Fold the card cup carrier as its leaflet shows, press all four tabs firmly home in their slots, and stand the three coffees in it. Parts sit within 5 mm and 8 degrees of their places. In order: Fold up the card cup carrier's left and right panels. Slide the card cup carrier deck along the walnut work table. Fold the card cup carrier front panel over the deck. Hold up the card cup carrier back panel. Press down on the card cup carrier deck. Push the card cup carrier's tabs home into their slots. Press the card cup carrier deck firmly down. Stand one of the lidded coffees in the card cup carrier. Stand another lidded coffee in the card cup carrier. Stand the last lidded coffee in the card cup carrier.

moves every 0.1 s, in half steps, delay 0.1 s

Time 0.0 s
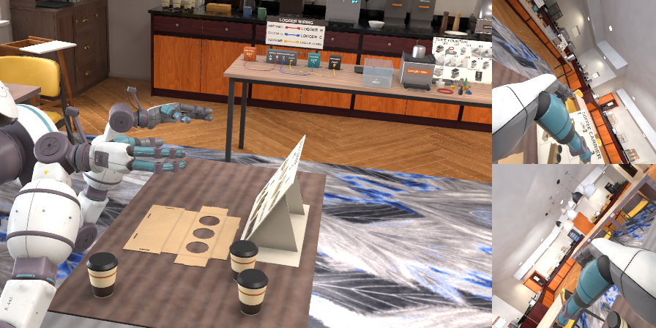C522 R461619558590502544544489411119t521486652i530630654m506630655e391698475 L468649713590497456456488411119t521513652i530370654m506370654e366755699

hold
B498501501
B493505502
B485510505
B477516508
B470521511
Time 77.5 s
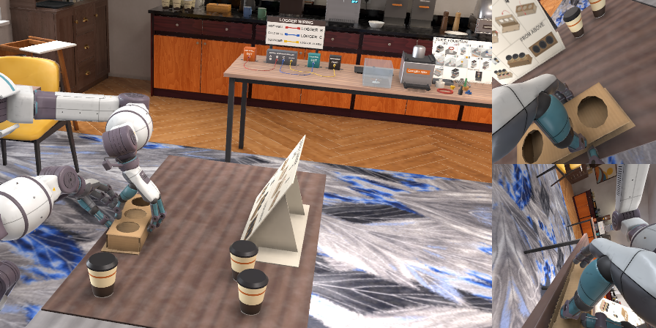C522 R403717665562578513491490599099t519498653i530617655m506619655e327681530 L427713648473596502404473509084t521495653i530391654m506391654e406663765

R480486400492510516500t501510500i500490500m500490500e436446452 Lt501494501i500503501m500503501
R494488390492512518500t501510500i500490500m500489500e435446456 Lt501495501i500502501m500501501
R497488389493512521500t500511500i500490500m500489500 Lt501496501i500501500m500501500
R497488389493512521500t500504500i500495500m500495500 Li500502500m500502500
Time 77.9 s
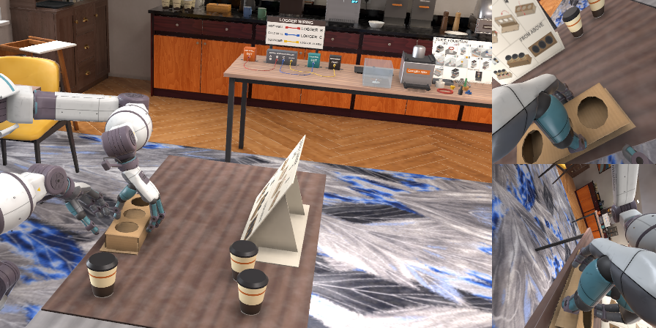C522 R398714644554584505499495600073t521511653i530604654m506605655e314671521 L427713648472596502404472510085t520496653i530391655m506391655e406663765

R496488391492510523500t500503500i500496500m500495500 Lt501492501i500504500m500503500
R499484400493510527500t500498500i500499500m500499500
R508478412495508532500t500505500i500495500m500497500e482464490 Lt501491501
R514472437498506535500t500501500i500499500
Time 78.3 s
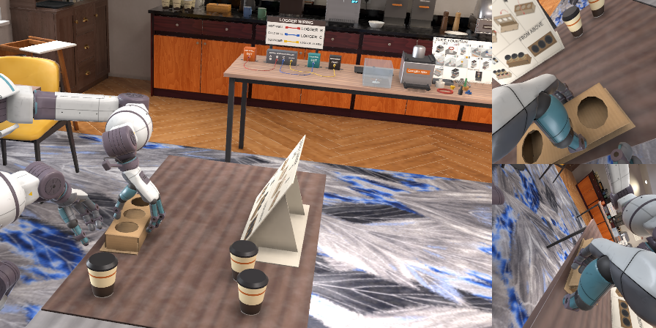C522 R397712623540592498507500600065t521514653i530599655m506600655e303665515 L427713648472596502405472510085t520496653i530391654m506391655e406663765

R520468456501502539500t500502500i500499500
R528468474504502542500t500501500i500501500 Li500505500m500504499
R541470485505500540500
R566484510503500529500 Lm500504500
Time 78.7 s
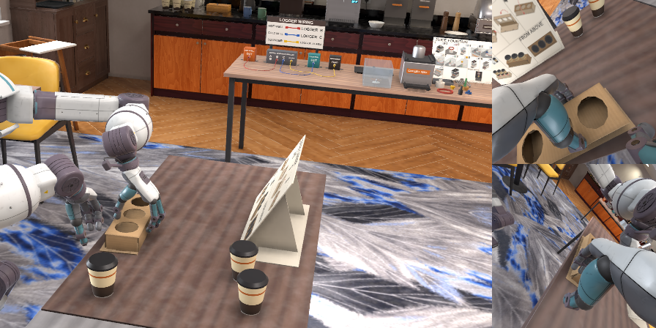C522 R401706614515599499508500600060t521517653i530598655m506598655e307660516 L427713648472596502405472510085t520496653i530391654m506391654e407663765

R582496533e592496545
R561504532e565494533
R527502514
hold
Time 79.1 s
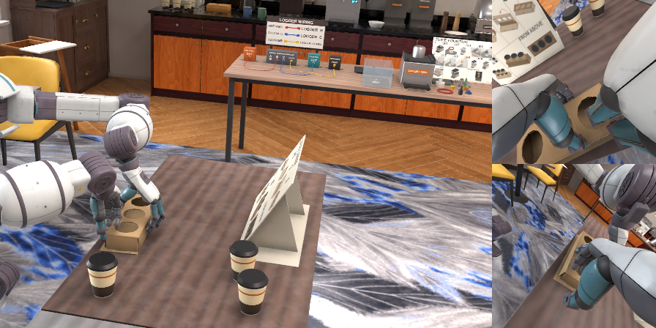C522 R413705619505600500508500600060t521518653i530598655m506598655e323660524 L427713648472596502405471510085t521497653i530392654m506392654e407663765

hold
R496514499500502500500
R494526500 L497514501
R494530500 L497502501
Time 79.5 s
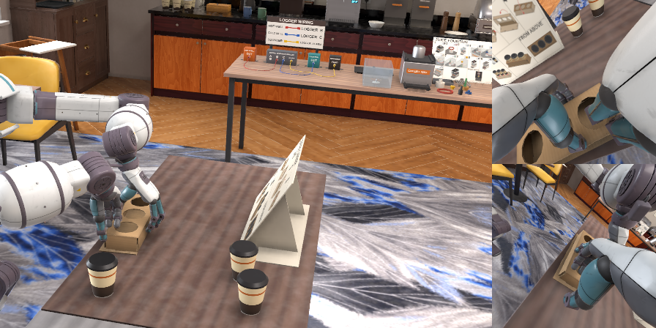C522 R412706619506600499509500600060t521518653i530598655m506598655e323660524 L427713648472596502405472510085t520497653i530392654m506392655e407663765

R498524499500502500500 L497488501
R500516500 L502478501
L505472504500500494500
L508476526499500485500t500503500i500498501m500497500e491480531
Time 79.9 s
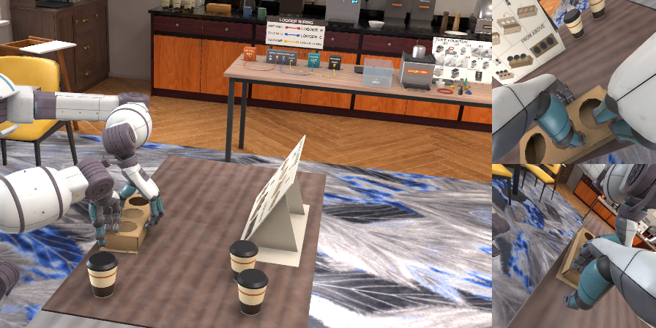C522 R412709619506600500510499600060t521518653i530597654m506598655e322662523 L427710648473596503404473510074t521488654i530394654m506394655e407662765

L506482555498500476500t500512500i500492501m500489500e479482560
Ri500501501 L504484573496500469500t500517499i500484500m500485500e470488581
L503486575497500467500t500514499m500488500e466494584
Ri499501501 L504488573497500467500e463496582
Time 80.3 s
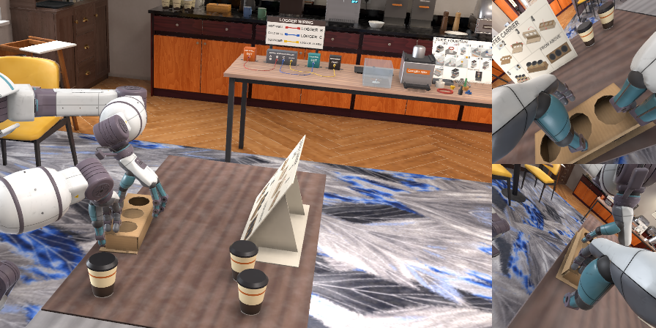C522 R412709619506600501510499600059t521518653i530597654m506598655e322662523 L428706659491600501401491510100t521502654i530382655m505381655e403659775

L505488572498500470500e460496579
Ri500502500 L505486572498500470500e456498578
Ri500502500 L503490569497498471500e455502573
L502506547498498482500
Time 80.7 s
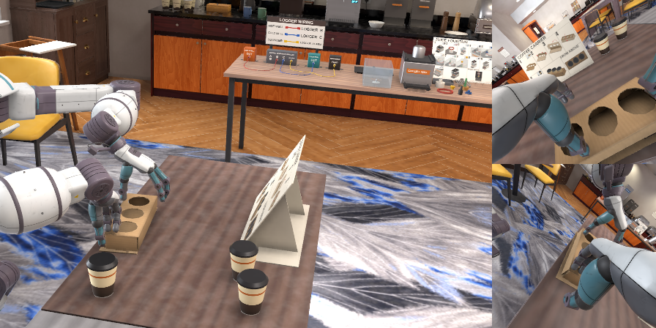C522 R411709619506600501510499600060t521518653i530598655m506598655e322662523 L430703674513599499401514510108t521507653i530378655m505378655e395658792

L501522522500500494500
Ri500503500 L501528503
R503514499 L501526498
R502518501 L501522498500500500500
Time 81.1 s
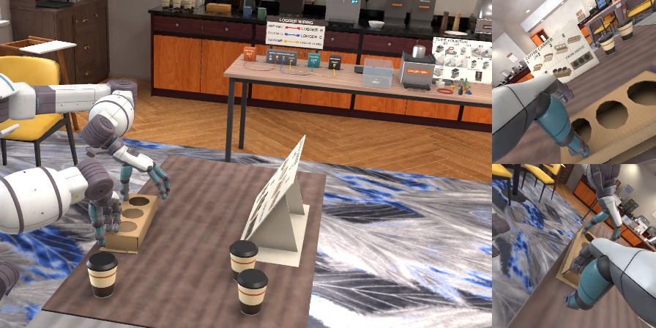C522 R412709619506600501510499600060t521518653i530598654m506598655e322662523 L430706678519598498402519510109t520507653i530378655m505378655e390660798

R502522501 L503526499
R503522499i500503501 L502526501t502500500
hold
hold
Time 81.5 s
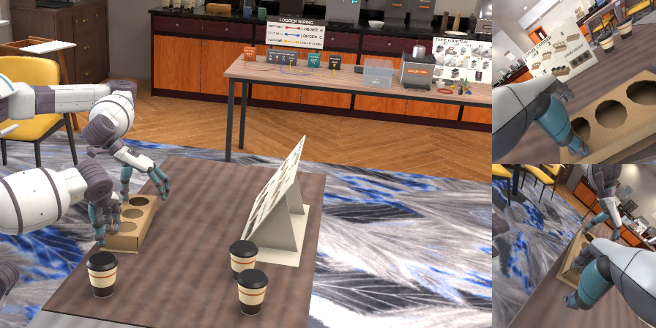C522 R411709619506600501510498600060t521518653i530597654m506598655e322663523 L430706678516599498402516510107t520506653i530378655m505378655e390661798

L504520499t503501500
R504508499 L504508499
R504492499i500504501 L504494499
R504474501496500501500 L503476499e502484501
R501460503i500501500e508474503 L500460500
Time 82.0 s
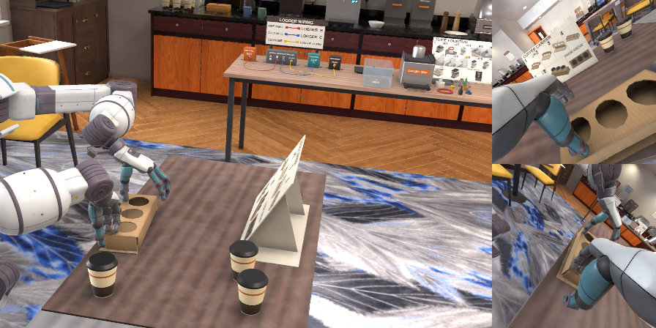C522 R412709619505600501509499600061t521518653i530600655m506598655e322663523 L430706678517599498402517510108t522507653i530378655m505378655e390661799

R497468501i500498499 L498468499t499500500
R498486499i500497499 L498486499
hold
R503502499
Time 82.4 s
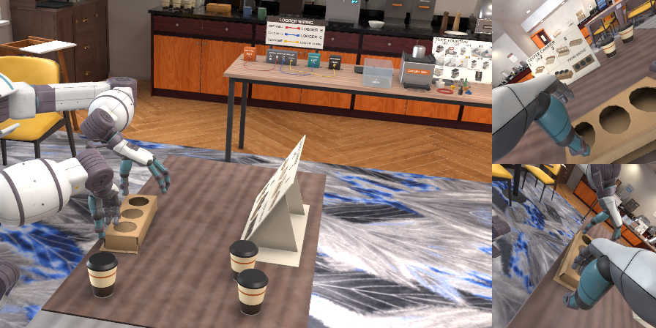C522 R411703619505600500509500600060t521518653i530599654m506598655e323659524 L430701679519598498402519509108t522507653i530378655m505378655e390657798

hold
hold
R510466491511518504500t500496500i500503500m500504500 L509480529t499496500i500503500m500503500
R522438480523538508500t500493500i500507500m500507500 L517466559t500496501i500502500m500501500
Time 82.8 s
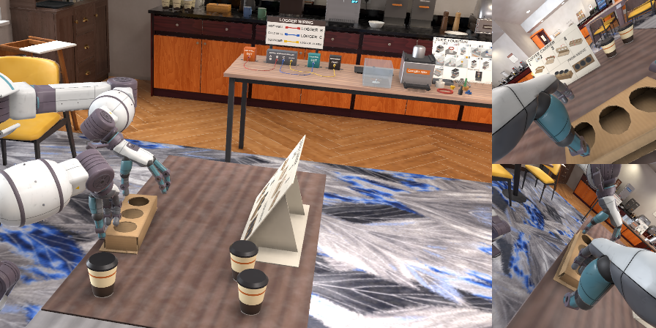C522 R412704619505600499509500600060t521518653i530598654m506598655e323659524 L430701678519598498402519509108t522507653i530378655m505378655e390657798

R535436468528550510500t500490500i500510500m500510500e464490481 L528468590t500487502i499507501m500504500
R543458462528550510500t500489500i500511500m500510500e464498481 L528486601t500499500i500501500m500502500
R560472451529548508500t500489500i500510500m500511500e471502486 L522500571t500495500i500503500
R574478441529548508500t500490500i500509500m500510500 L509504529t500505499i500498499
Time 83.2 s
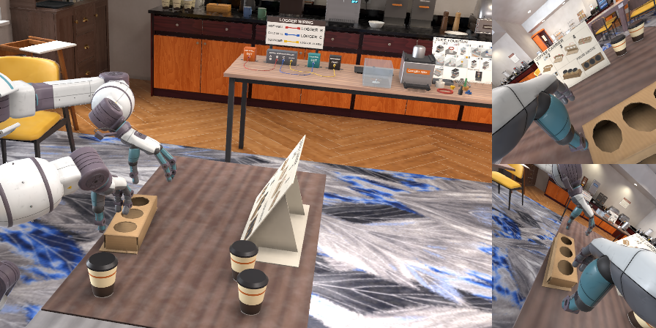C522 R418692614501599516539485591081t521508653i530609654m506609655e317658520 L435695694519598498402519510095t522498654i530384655m505381655e379655812

R586480429529550508500m500506500 Lt500503499
R591486422528550510500
R595488421526548509500e505510504
R599488422527546507500e513504507
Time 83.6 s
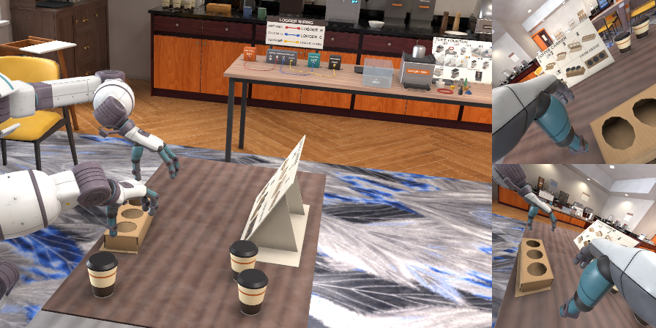C522 R434688601502594535568473568099t521498653i530618654m506618655e315660519 L436696697519598498402519510100t522502653i530382654m505381655e376655815

R602492419525546507500e520500509
R603498417525546507500e523506512
R603498417525546507500e528506516
R601500419525546507500e536502519
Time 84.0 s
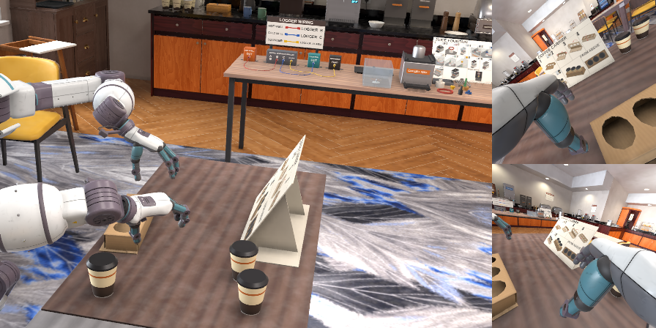C522 R455685586509586550587469538100t521498653i530618654m506618655e319661522 L436696698519598498402519510100t522502653i530382654m505381655e376655815

R600504421523548508500
R599508422525548509500
R597512424525550507500
R594514425525550507500e541492527
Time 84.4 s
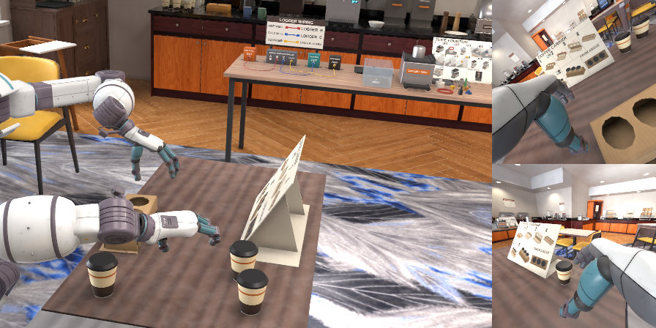C522 R476685570521577560596472503100t521498653i530618654m506618655e327662526 L436696698519598498402519510100t522502653i530382654m505381655e376655815

R588518431525550509500e539486528
R579518439526552509500e538478526
R565528448526552509500e527472520
R552528459525552509500
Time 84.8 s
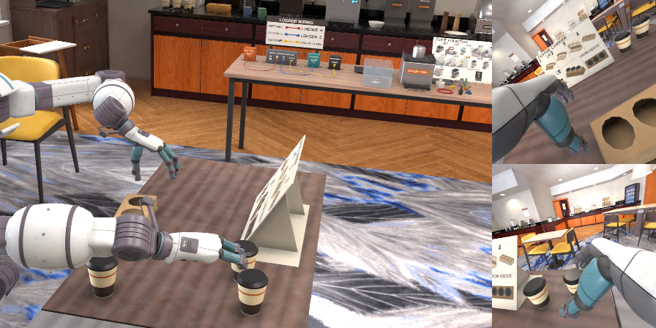C522 R495688556537567564592482466100t521498653i530618654m506618655e336660533 L436696698519598498402519509100t522502653i530382654m505381655e376655815

R535526474521546507500
R522524486519540507500
R512522491517534506500
R506514494509520503500
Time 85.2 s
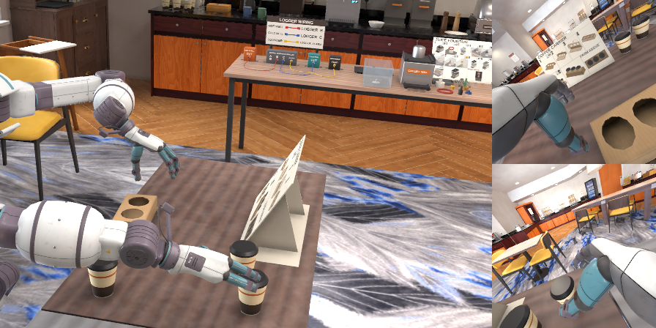C522 R503693550553559561577496437100t521498653i530618654m506618655e340652535 L436696698519598498402519510100t522502653i530382654m505381655e376655815

hold
R501504498
hold
hold
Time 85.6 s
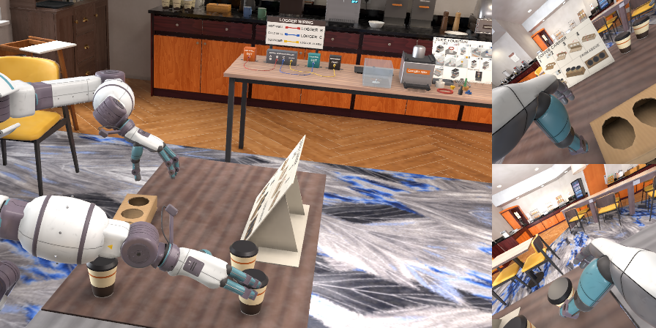C522 R504695549557557559572500430100t521498653i530618654m506618655e341646536 L436696698519598498402519510100t522502653i530382654m505381655e376655815

R502504505i500499500
R510524519t500501500i500498500
R522546535t500506501i500495501m500498500e529500527
R533558545t500501500i500499500m500500499e542508538
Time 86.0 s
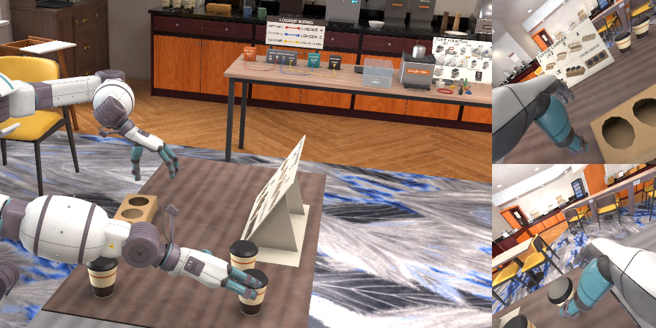C522 R505696551557557559572500430099t521498653i530617654m506618655e342647537 L436696698519598498402519510100t522502653i530382654m505381655e376655815

R540550544t500505501i500497501m500498500e544516543
R531540532t500499500i500500499e537524534
R522524521500502500500i500501500m500500501e521516524
R510512508t500504500i500498500m500498500
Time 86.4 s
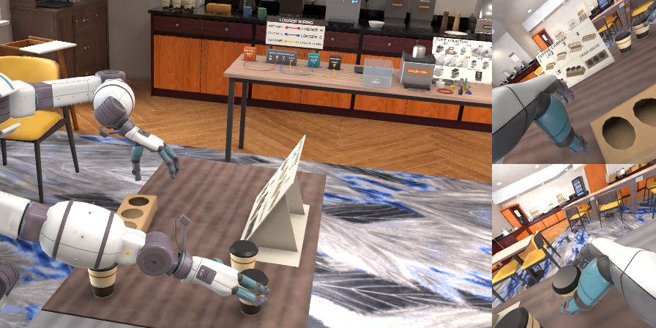C522 R512706559557557559572500431092t521502654i530613655m506616655e350650545 L436696698519598498402519509100t522502653i530382654m505381655e376655815

Rt501512501i500492501m500495500
Rt501517501i500489501m500494500
Rt500496499i500501500m500499500
Rt499494499i500502499m500498500
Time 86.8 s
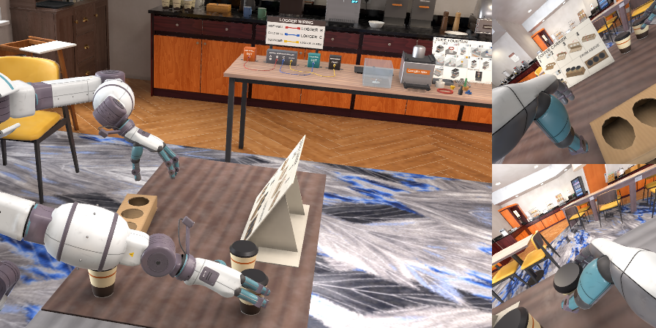C522 R513708560557557558571500430077t522512655i530607656m506612655e351652546 L436696698519598498402519510100t522502653i530382654m505381655e376655815

Rt499496499i500498499m500495500
Rt500505499i500492499m500491499
Rt500509500i500490500m500490500
Rt500510500i500501500m500489500
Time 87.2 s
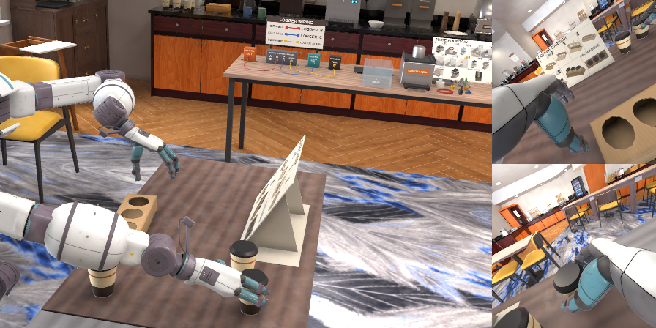C522 R513708560557557558571500430076t521509654i530605655m506606655e351651546 L436696698519598498402519510100t522502653i530382654m505381655e376655815

Rt500510500i500503500m500494500
Rt500497500m500495500
Rt500501499i500494500m500498499
Rt500509499i500490500m500495499
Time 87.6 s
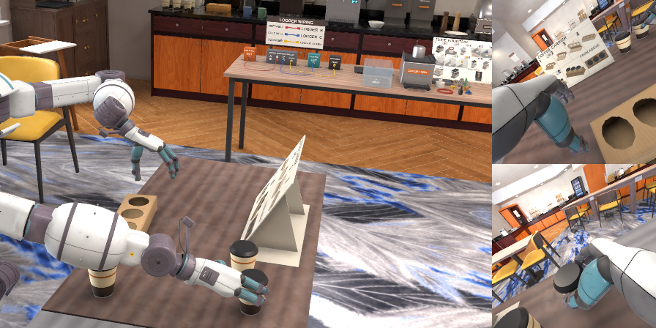C522 R513708560557557558571500430066t522515654i530606655m506599655e351651546 L436696698519598498402519510100t522502653i530382654m505381655e376655815

Rt501518498i500487499m500495499
Ri500490499
Rt501519498i500488499m500493499
hold
Ri500487499
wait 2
R468470489500494500500
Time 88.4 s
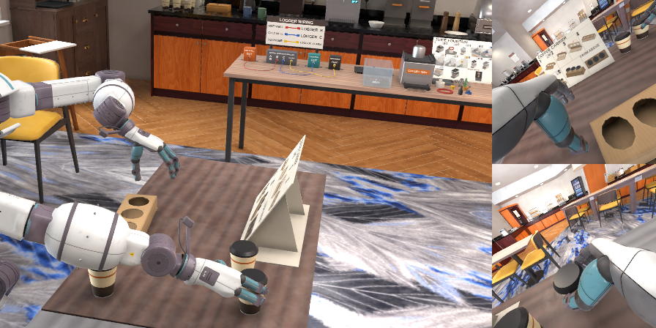C522 R513708560557557558571500430063t521515653i530601655m506597654e351651546 L436696698519598498402519510100t522502653i530382654m505381655e376655815

R436442478500488500500
R411422482501484498500
R405428505501482498500e413468429
R407436529500484500500
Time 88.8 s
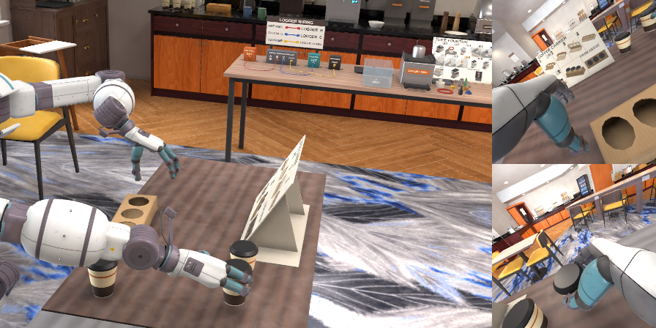C522 R500698558553557562576500435063t521515653i530601655m506597654e341648536 L436696697519598498402519510100t522502653i530382654m505381655e376655815

R411444547500484500500
R412454563502484501500
R413460567502484501500e435464467 Le499500502
R417462575501486503500e443464474
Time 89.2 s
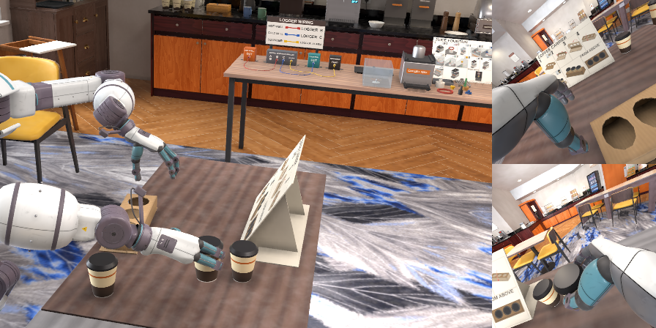C522 R484689565548557567582499442063t521515653i530601655m506597654e325639526 L436696698519598498402519509100t522502653i530382654m505381655e376655815

R420466582499486502500e450466480
R423474587500486500500e457480485 Le501498498
R427480589502486501500e461486484
R430478590502486501500e467492486
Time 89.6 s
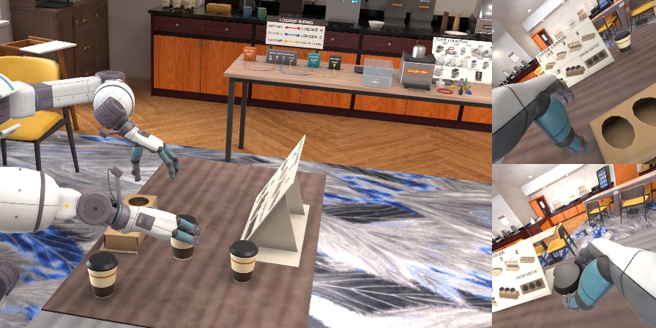C522 R466682583541558571587499450063t520515653i530601655m506597654e315632521 L436696698519598498402519510100t522502653i530382654m505381655e376656815

R430486592501488503500e476500490
R434486598500488500500e482504492
R438488599500488500500t503519498i499488499e489508494
R440492598502488501500e495510496
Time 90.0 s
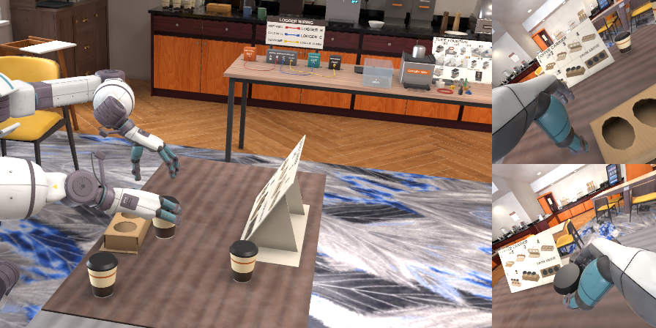C522 R452679602535558573590499457063t520515653i530601655m506597654e309632519 L436696698519598498402519510100t522502653i530382654m505381655e376655815

R442490598502488501500e504504501
R444494599502488501500
R447496602500488500500
R449502603500486500500
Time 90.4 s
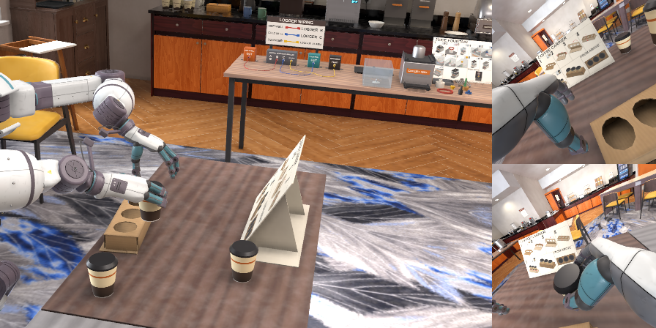C522 R440677622530558576593500464063t521515653i529601655m506596654e309634518 L436696698519598498402519510100t522502653i530382654m505381655e376655815

R453500604500486500500e531504513
R455502603502488501500e536506517
R459504606502488501500e544508520
R463510606502486501500e554514527
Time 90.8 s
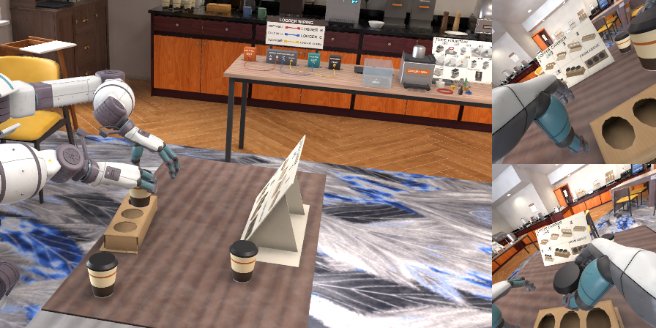C522 R430678643523558578596500472063t521515653i529601655m506596654e315636521 L436696698519598498402519510100t522502653i530382654m505381655e376655815

R467512607500484500500e559512531
R475520608500484500500e566520536
R486522607500484500500e573522545
R503536601502480501500e578520555
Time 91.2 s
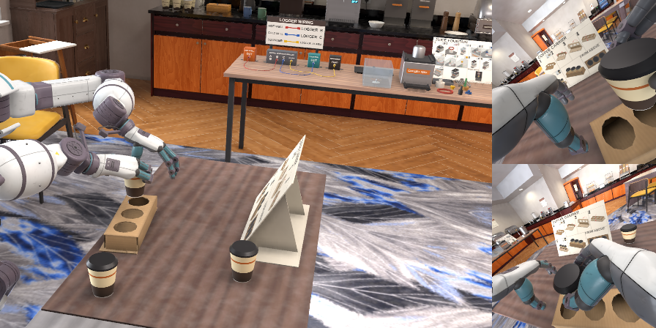C522 R423681665514558580598500482063t521515653i529601655m506596654e327639527 L436696698519598498402519509100t522502653i530382654m505381655e376655815

R518544589503478499500e571516552
R519538555501486498500e547516535
R508528520500494500500
R501514498
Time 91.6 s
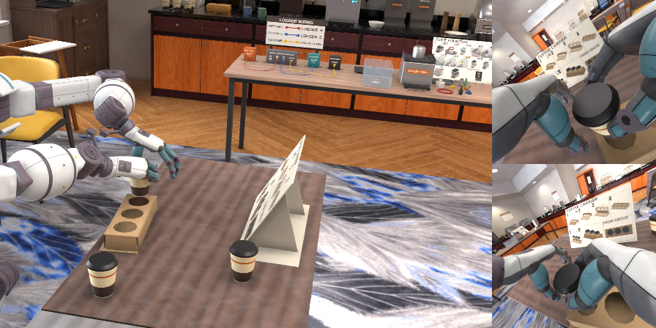C522 R425689681505558581600500494063t521515653i529601655m506596654e341642537 L436696698519598498402519509100t522502653i530382654m505381655e376655815

hold
hold
hold
hold
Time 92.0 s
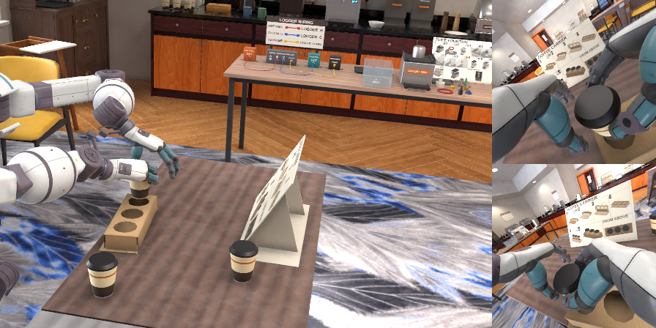C522 R425690680505557582600500494063t521515653i529601655m506596654e342644537 L436696698519598498402519510100t522502653i530382654m505381655e376655815

hold
R496518494
R493538491
R494552492500502500500
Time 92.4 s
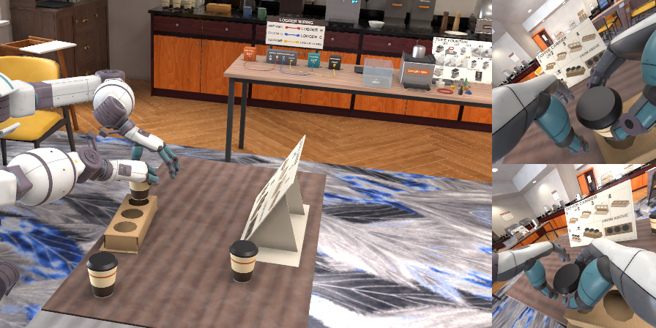C522 R424693680505558582600500494063t521515653i529601655m506596654e341645537 L436696698519598498402519510100t522502653i530382654m505381655e376655815

R499550497e499546497
R500552500e503542503
R499548502e501540503
R498540499t501519498e499536502
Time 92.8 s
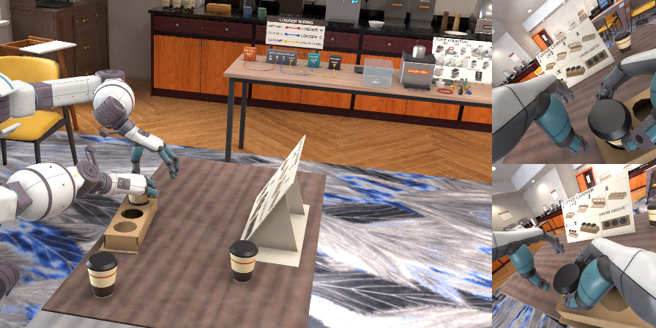C522 R424703679505558582600500493063t521515653i529601655m506596654e341654536 L436696698519598498402519510100t522502653i530382654m505381655e376655815

R498528499t500514499i500491499m500495499e499524502
R498516499t500505500i500497500m500498500e498516499
Rt501500500i500501500m499500500e500506500
Rt500499500m500501500
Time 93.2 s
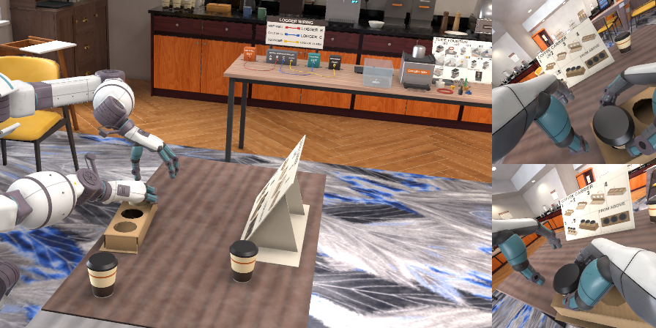C522 R424707679506557582600499494064t521514653i529602655m506597654e341660536 L436696698519598498402519510100t522502653i530382654m505381655e376655815

Ri500501500m500501500
R500506500t500499500i500501500m499502500
Rt500498500i500503500m499505501
Rt500494500i500506500m499511501
Rt500492500i500508500m499517501
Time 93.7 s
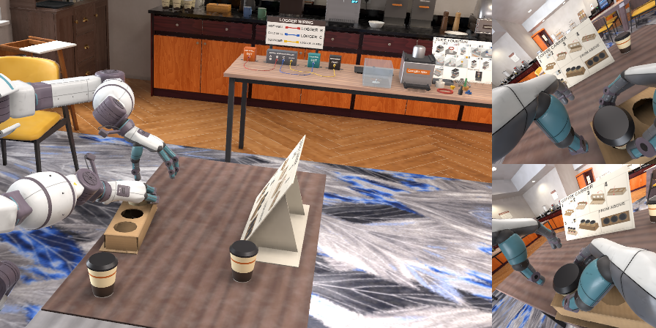C522 R424708679506557582600499494069t521512653i529605655m507598654e341660536 L436696698519598498402519510100t522502653i530382654m505381655e376655815

Rt500495500i500505500m498518500
Rm498515500
Rm499506500
Ri500499500m501496500
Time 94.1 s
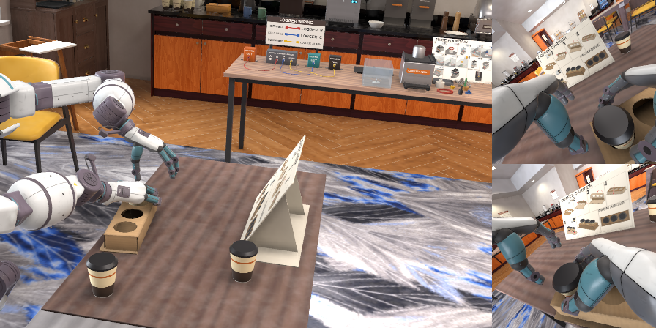C522 R424708679505557582600500493088t521506653i530611655m505617654e341661536 L436696698519598498402519510100t522502653i530382654m505381655e376655815

Rm501493500
hold
hold
R497468461t500498500i500503500m500501500
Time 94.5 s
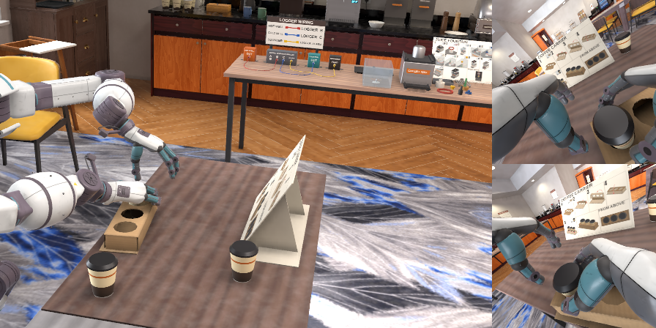C522 R424708679505557582600500493085t521505653i530610655m506612654e341660536 L436696698519598498402519510100t522502653i530382654m505381655e376655815

R495434422e447418458
R500410404500510500500t500495500i500506500m500505500e436410454
R508414416500520500500t500494500i500506500m500506500e443436463
R537434420500528500500t500495500e457466472
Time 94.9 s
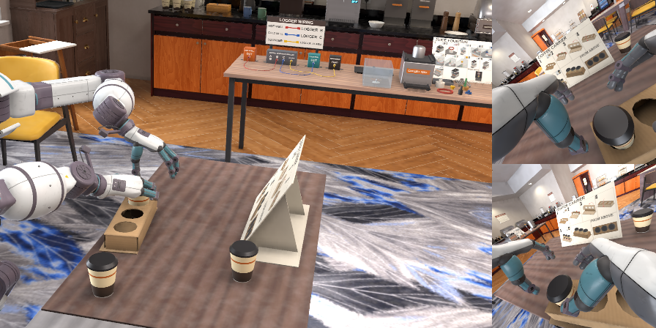C522 R424695665509557581599500489093t521502653i530615655m506615654e332649529 L436696697519598498402519510100t522502653i530382654m505381655e376655815

R566450415500534500500e474482484
R582468410500532500500e484490490
R586476407500530500500e491494495
R584486404500526500500e496496499
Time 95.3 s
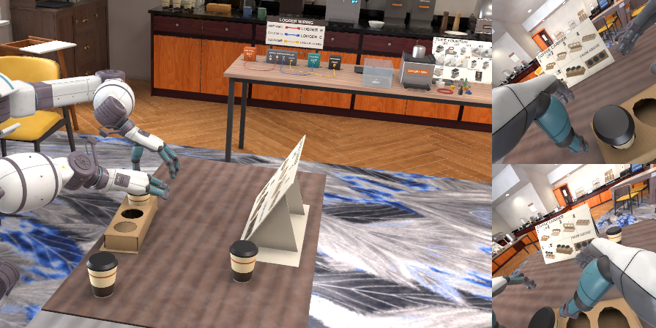C522 R438686647526557578595500468099t521498653i530618655m506618654e326644525 L436696698519598498402519509100t522502653i530382654m505381655e376655815

R586490407498526499500e500494500
R586494407498524499500e507500505
R586498407500524500500e509500505
R586502405500524500500e516502510
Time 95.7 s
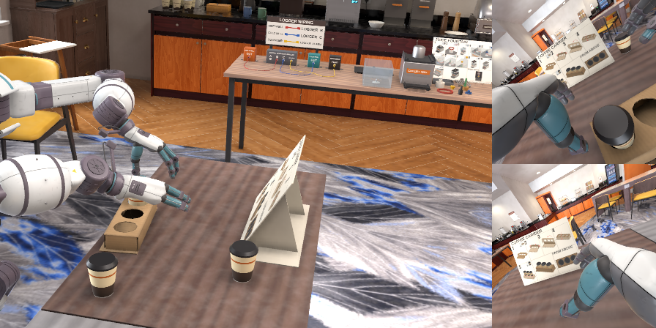C522 R456684628539557572588500452100t521498653i530618655m506618654e326643525 L436696698519598498402519510100t522502653i530382654m505381655e376655815

R587502408498524499500e518506510
R587508410498524499500e526514516
R587512410498526499500e529512519
R585520409500530500500e531520519
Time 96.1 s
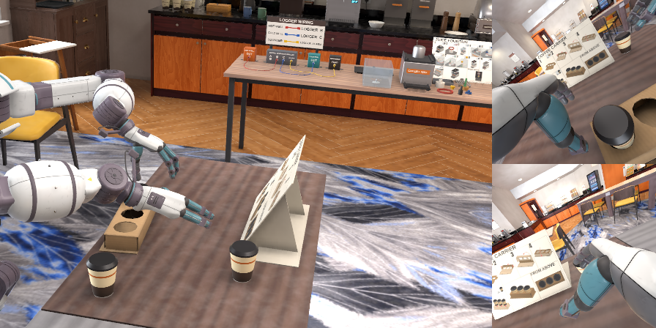C522 R474685609550558565579501439100t521498653i530618655m506618654e329643528 L436696698519598498402519510100t522502653i530382654m505381655e376655815

R582526410501532498500e536528523
R575546420499538497500e544540530
R563552435499544497500
R536542464498532499500
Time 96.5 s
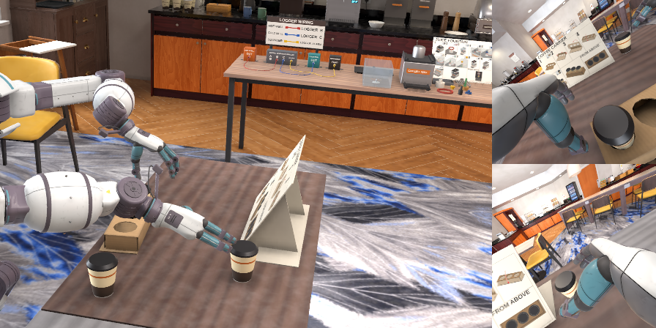C522 R491692591563558552563501422100t521498653i530618655m506618654e336648532 L436696697519598498402519510100t522502653i530382654m505381655e376655815

hold
hold
hold
hold
